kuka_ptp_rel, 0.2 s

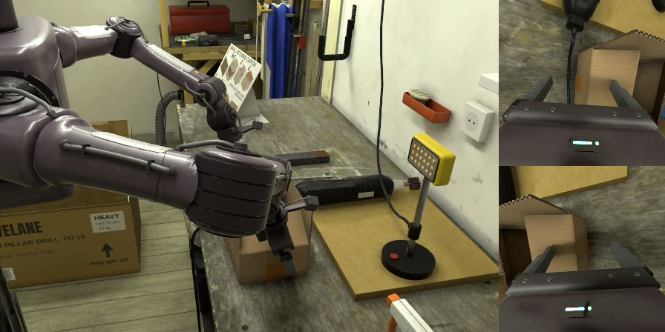R joints 85 39 -113 99 -39 -17 -27, 543 -95 125, 37 26 -89, -10 -94 -31, 109. L joints 84 50 -112 91 -38 -1 -53, 571 197 123, 31 -32 -89, -8 -95 31, 109. Torso joints 930. Base. Camera 191 -799 765, 31 82 -48, 94 -34 1

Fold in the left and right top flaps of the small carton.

R: PTP_REL {A1 -1.27, A2 -5.08, A3 -0.46, A4 -3.65, A5 -2.64, A6 -2.06, A7 1.48}
R: GRIP(110.0)
L: PTP_REL {A1 -1.05, A2 -3.79, A3 -0.84, A4 -1.10, A5 -0.89, A6 -4.67, A7 1.14}
L: GRIP(110.0)
